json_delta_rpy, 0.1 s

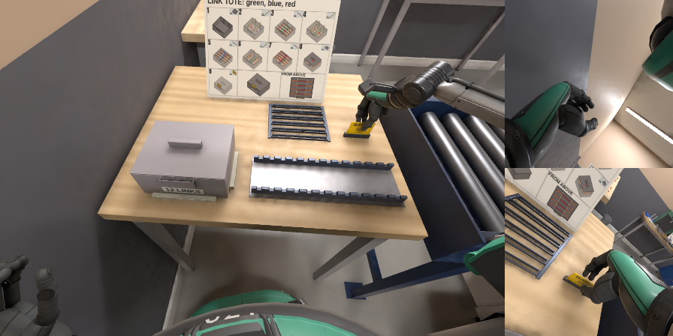R 534 -422 54, -1 0 -100, 97 -23 0, 16, tips 15 31 124, 24 62 125, 6 62 125, -10 40 66, -21 39 60. L 205 245 193, 65 -45 61, -16 -87 -46, 21, tips 15 -29 124, 21 -64 126, 4 -65 125, -12 -65 122, -28 -67 110. Base. Head -10 49. Camera 114 -13 482, 58 -11 -81, -17 -99 1

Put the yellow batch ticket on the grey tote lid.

{"right": {"position": {"x": 0.2, "y": 0.0, "z": -1.9}, "grip": 0.16}}
